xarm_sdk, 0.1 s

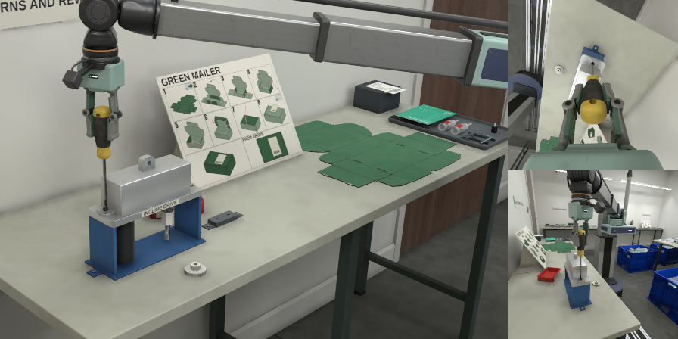R 828 -631 1077, 0 0 -100, 40 -92 0, 31. Camera 1678 520 1581, -69 -62 -38, -68 73 5
arm.set_servo_cartesian([827.6, -631.1, 1077.0, -179.8, 0.0, 23.6])
arm.set_gripper_position(272)

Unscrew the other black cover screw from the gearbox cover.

arm.set_servo_cartesian([827.3, -631.5, 1071.9, -179.8, 0.0, 3.5])
arm.set_gripper_position(242)
